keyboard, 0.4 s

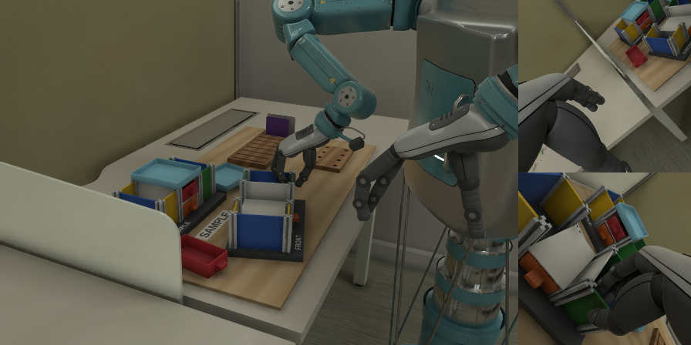R 80 438 952, -5 98 18, -100 -6 1, 13, tips 15 33 124, 24 61 125, 6 61 126. L 183 257 469, 0 100 0, 91 0 -40, 96, tips 15 12 123, 21 -106 124, 4 -106 125. Base. Camera 1278, 1 40 92, 100 -2 0

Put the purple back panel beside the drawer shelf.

R> a18 r39 w21 q3
